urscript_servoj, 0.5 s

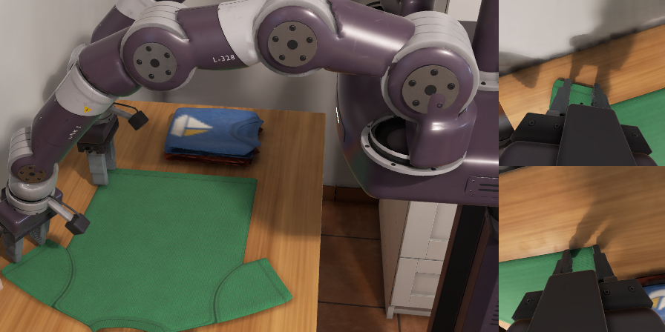R joints -11 79 8 50 1 43 12, 581 -87 811, 0 1 -100, -2 -100 -1, 40. L joints -2 75 16 48 21 24 -45, 647 136 819, 31 -16 -94, -47 -88 -1, 40. Torso joints 784. Base. Camera 196 883 1555, 9 -80 -59, -99 -11 0
servoj([-0.1905, 1.3865, 0.1329, 0.8686, 0.0088, 0.7471, 0.2046]) # right
rq_move(146) # right
servoj([-0.0343, 1.3085, 0.2729, 0.8462, 0.3725, 0.4133, -0.7800]) # left
rq_move(146) # left
set_torso([0.784])
set_base([0.000, 0.000, 0.0000])

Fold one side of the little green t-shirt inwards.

servoj([-0.1884, 1.4511, 0.1078, 0.8055, 0.0089, 0.7721, 0.1939]) # right
servoj([-0.0350, 1.3776, 0.2364, 0.7899, 0.3488, 0.4462, -0.7520]) # left
set_base([0.000, 0.000, 0.0003])
